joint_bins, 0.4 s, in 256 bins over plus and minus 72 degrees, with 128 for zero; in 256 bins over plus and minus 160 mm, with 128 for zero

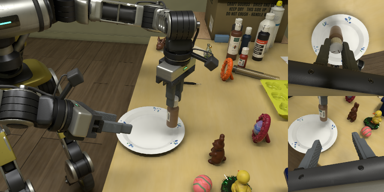R joints 100 17 -111 88 -42 15 -61, 500 133 155, 18 85 -50, 96 -4 29, 65. L joints 76 53 -62 88 81 -107 -134, 486 319 132, 0 0 -100, 24 -97 0, 24. Torso joints 308. Camera 879 -76 541, -65 48 -59, 60 80 0

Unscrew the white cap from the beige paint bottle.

87 125 159 109 136 130 113 151 134 104 123 111 123 129 134 33 129
